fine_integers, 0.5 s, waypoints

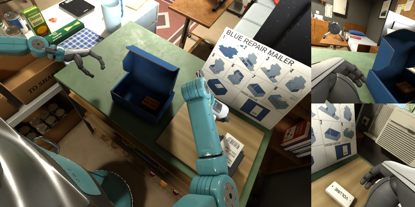R 596 -240 119, 25 7 -96, 24 -97 0, 58, tips 15 10 124, 21 83 126, 4 83 126. L 464 257 121, 0 -82 -57, -100 0 0, 47, tips 15 -16 124, 21 -78 125, 4 -78 125. Base. Camera 179 -198 720, 45 23 -86, 58 -81 9
59564,-23969,11864,-30572,-3744,-4090,5804,1537,1032,12450,2137,8324,12559,395,8349,12575,46354,25698,12138,16485,-16397,8564,4682,1463,-1606,12393,2094,-7785,12506,405,-7792,12505,0,0,0

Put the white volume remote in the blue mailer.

64333,-25753,11849,-30919,-1687,-4340,5822,1472,947,12449,2134,8341,12559,397,8344,12580,46389,25717,12115,16441,-16378,8539,4716,1478,-1578,12393,2090,-7807,12508,409,-7800,12501,-16,65,2
